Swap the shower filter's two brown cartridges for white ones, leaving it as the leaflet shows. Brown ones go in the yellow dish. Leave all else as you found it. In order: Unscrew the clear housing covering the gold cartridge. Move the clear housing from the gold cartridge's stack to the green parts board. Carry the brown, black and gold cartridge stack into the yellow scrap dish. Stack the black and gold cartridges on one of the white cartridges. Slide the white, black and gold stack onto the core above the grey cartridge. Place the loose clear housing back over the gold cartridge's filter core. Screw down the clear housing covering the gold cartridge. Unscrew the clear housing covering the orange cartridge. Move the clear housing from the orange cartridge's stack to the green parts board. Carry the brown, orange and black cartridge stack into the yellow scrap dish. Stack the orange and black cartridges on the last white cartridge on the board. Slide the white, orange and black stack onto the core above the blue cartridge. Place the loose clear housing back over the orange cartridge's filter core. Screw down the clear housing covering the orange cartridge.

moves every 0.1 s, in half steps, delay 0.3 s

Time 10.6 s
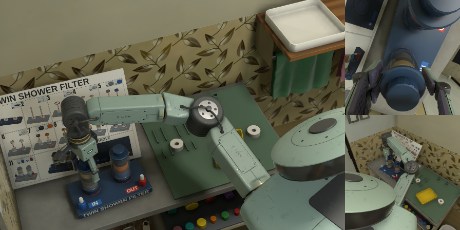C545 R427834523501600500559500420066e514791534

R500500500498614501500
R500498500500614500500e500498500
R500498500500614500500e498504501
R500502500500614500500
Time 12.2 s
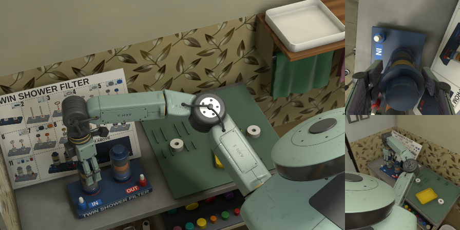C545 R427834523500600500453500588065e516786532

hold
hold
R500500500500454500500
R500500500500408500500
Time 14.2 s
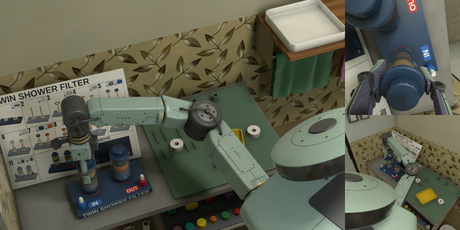C545 R426834523500600500516500401056e513797535

R501498502500388500500e502494499
R501498502500388500500
R501498502500388500500
R501498502500388500500
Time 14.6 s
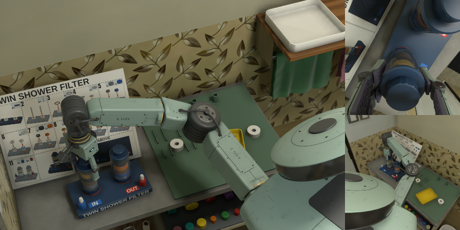C545 R426834523500600500583500444056e512799536

R501498502500388500500e500502500
R501498502500386500500e504488498
R501498502500388500500
R501498502500388500500
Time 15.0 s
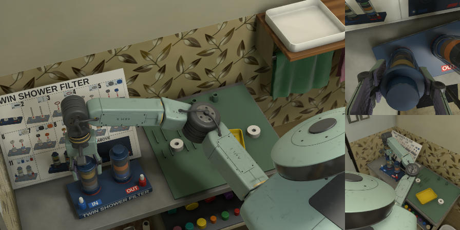C545 R427834523500600500598500522056e512800536

R501498502500386500500
R500498500500394500500
R500500500500422500500
R500500500500452500510
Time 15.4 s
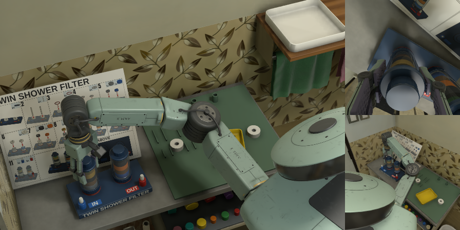C545 R427834523500600500551500586056e512799536

R500500500500478500500
R500500500500492500500
hold
R500500500500500500500
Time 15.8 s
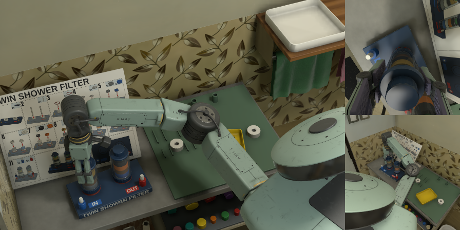C545 R427834523500600500503500600061e511801536

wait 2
R500500500500546500500
R500500500500592500500
R500500500500614500500
R500500500500614500500
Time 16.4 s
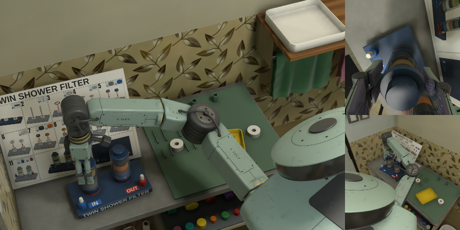C545 R427834523500600500501500600067e511801536

R500500500500616500500
R500500500500612500500
R500498500500612500500
R500500500500614500500
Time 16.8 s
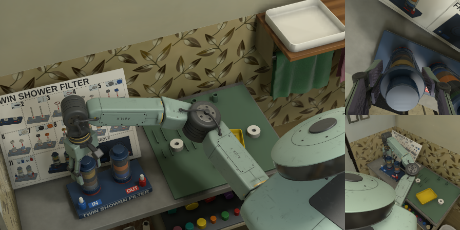C545 R427834523500600500576500565066e512799536

R500500500500612500500
R501500502500614500500
R500500500501614502500
R500500500501614502500
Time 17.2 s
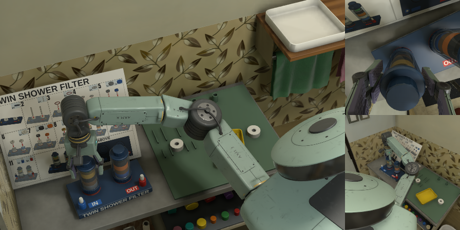C545 R427834523500600500599500489066e513796535

R500500500500614500500
R500500500498614501500
R499500498498616501500
R500498500500614500500
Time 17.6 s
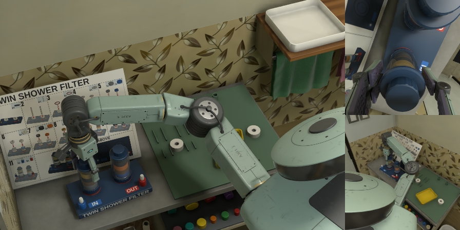C545 R427834523500600500559500419066e514792534

R500500500500616500500
R500500500500612500500e501496497
R500500500500614500500
R500500500500612500500e498502501
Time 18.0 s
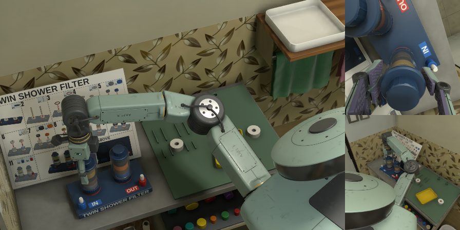C545 R427834523500600500480500402066e515789533

R500498500500614500500e499502503
R500500500500616500500
R500502500500614500500e498504501
R500500500500616500500
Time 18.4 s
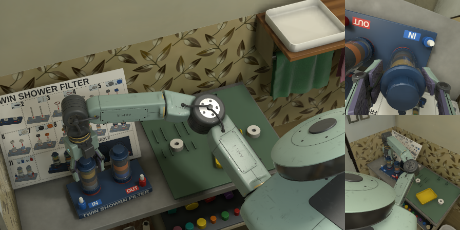C545 R427833523500600500414500449066e515788533

R500500500500614500500
R500498500500612500500e501484493
R500500500500612500500
R498502501500606500481
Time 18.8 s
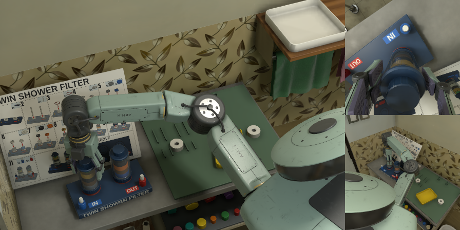C545 R427834523500600500404500530066e515788533

R500500500500570500500
R502498499500528500500
R500500500500506500500
R500500500
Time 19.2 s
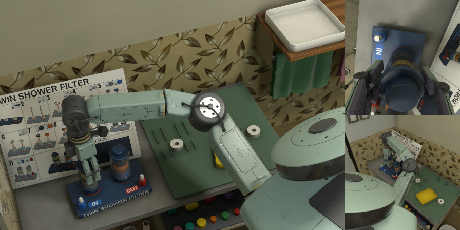C545 R426834523500600500452500588062e516784531

hold
hold
R500500500500454500500
R500500500500408500500
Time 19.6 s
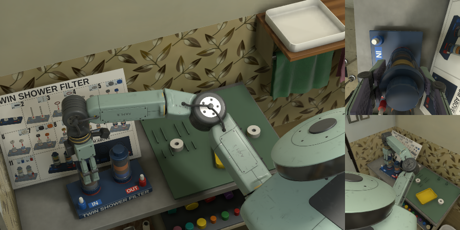C545 R427834523500600500457500590057e516783530

R500500500500390500500
R500500500500388500500
R500500500500390500500
R500500500500388500500
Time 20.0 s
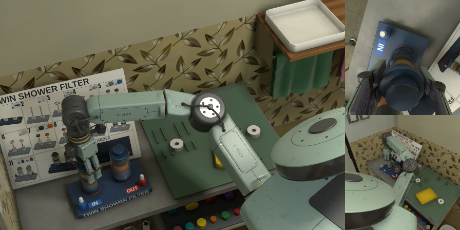C545 R426834523500600500424500565056e516785531

R500500500500388500500
R500500500500390500500
R500500500500390500500
R501500502500390500500
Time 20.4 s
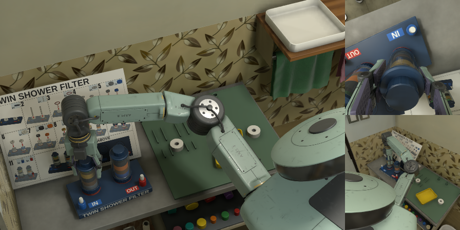C545 R426833523500600500401500489056e515789533

R501500502500386500500
R501500502500388500500
R501500502500388500500
R501500502500388500500
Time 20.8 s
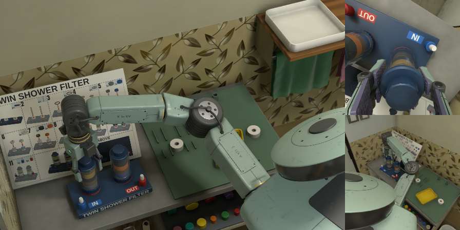C545 R426833523500600500439500421056e514793534

R501500502500386500500
R501500502500386500500
R501500502500386500500
R501500502500388500500
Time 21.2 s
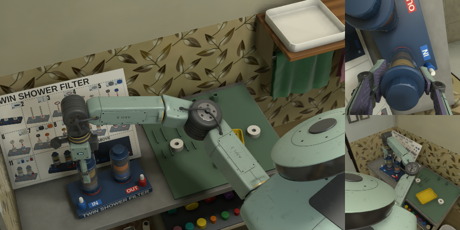C545 R427833523500600500515500401056e513796535

R501500502500390500500
R501500502500388500500e502494499
R501500502500388500500
R501500502500388500500
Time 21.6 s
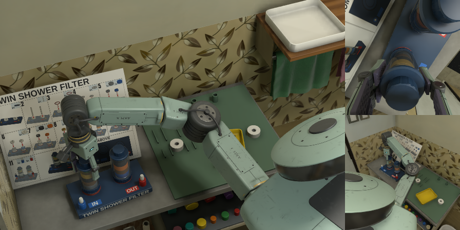C545 R427833523500600500583500444056e512798536

R500500500500390500500
R500500500500388500500e498502501
R500500500500388500500e504488498
R500500500500386500500
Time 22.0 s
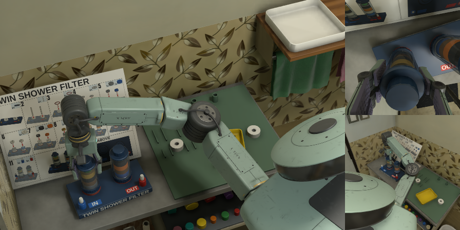C545 R427833523500600500598500521056e512799536

R500500500500388500500
R500500500500392500500
R500500500500422500500
R500500500500454500510
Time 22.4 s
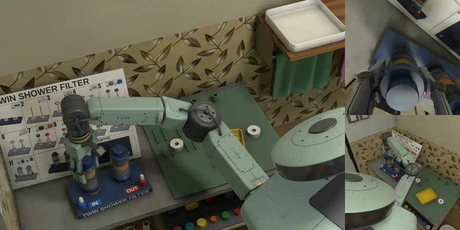C545 R427833523500600500551500586056e512798536

R500500500500478500500
hold
R500500500500498500500
hold
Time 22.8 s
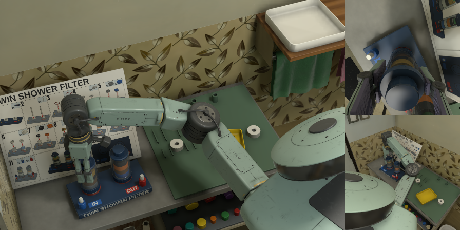C545 R427833523500600500504500600058e511800536

hold
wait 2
R500500500500544500500
R500500500500588500500
R500498500500606500500
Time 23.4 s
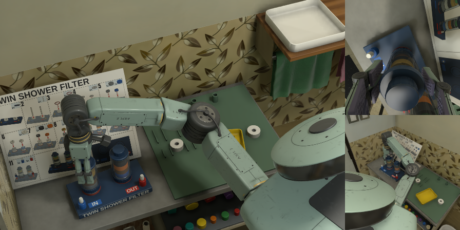C545 R427833523500600500502500600066e511800536

R500500500500606500500
R500500500500610500500
R500500500500608500500
R500500500500606500500
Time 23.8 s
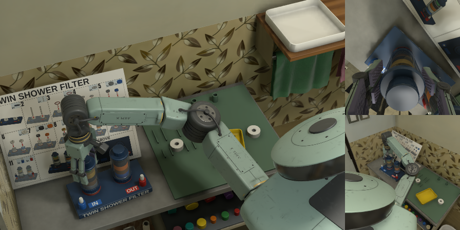C545 R427833523500600500549500587066e512798535

R500500500500608500500
R501498502500608500500
R501500502500610500500
R500500500501606502500
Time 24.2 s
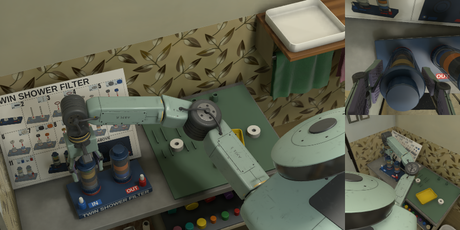C545 R427833523500600500593500536066e513796535

R499500498501606502500
R499500498500606500500
R500500500498608501500
R500500500498606501500
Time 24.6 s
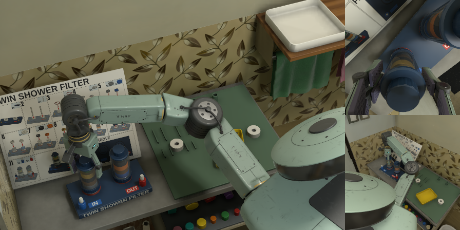C545 R427833523500600500586500450066e514793534

R501500502500608500500e506474490
R500500500500610500500e502486495
R499498498500608500500e500500500
R500500500500606500500
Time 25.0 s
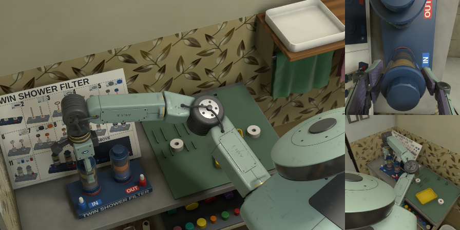C545 R427833523500600500536500407066e515790533

R500500500500606500500e500500500
R500500500500606500500e499506503
R500502500500608500500
R500500500500606500500e500500500
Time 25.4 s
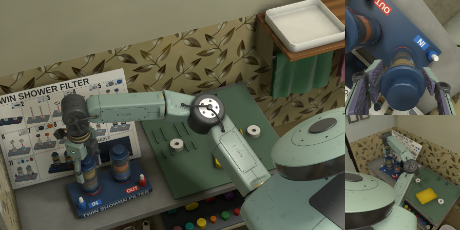C545 R427833523500600500450500414066e515787532

R500498500500606500500e498504501
R500500500500608500500
R500500500500608500500e500498500
R500500500500610500500e499504503
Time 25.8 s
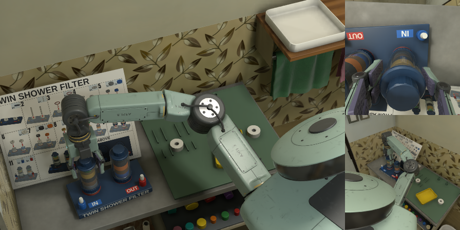C545 R427833523500600500407500464066e515787532

R500500500500600500481
R500500500500566500500
R500500500500528500500
hold
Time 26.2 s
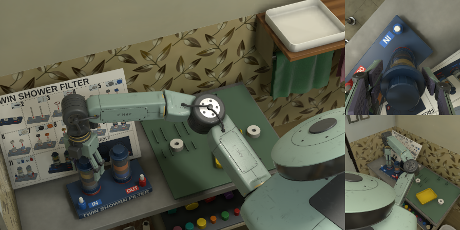C545 R427833523500600500413500549066e515788533

hold
hold
hold
R500500500500454500500
